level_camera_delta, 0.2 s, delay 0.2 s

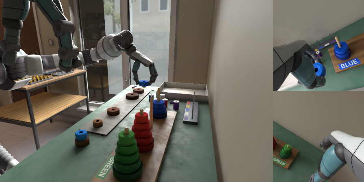R -175 32 315, 0 100 0, 94 0 -34, 119, tips 21 -14 152, 30 130 154, 6 130 155. L 38 234 945, 0 100 0, -99 0 17, 48, tips 22 -23 153, 30 -90 154, 6 -92 155. Base. Camera 1246, 0 29 96, 100 1 0

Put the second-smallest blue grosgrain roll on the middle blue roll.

R500500500500500500500t500500500 L542464404500508500485t501483497i499511498m500508498 B500500500
